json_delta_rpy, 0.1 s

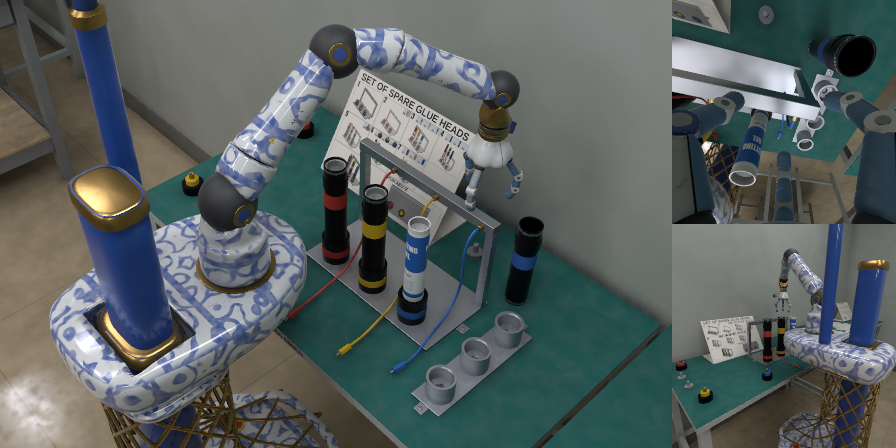R 548 -223 1040, 0 0 -100, -29 -96 0, 90, tips 0 -53 146, 46 27 147, -46 26 147. Base. Camera -536 -972 2132, 49 55 -68, 74 -67 0

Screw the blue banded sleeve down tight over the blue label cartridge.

{"base": {"forward": 10.6, "left": 6.1, "turn_left": 0.0}}
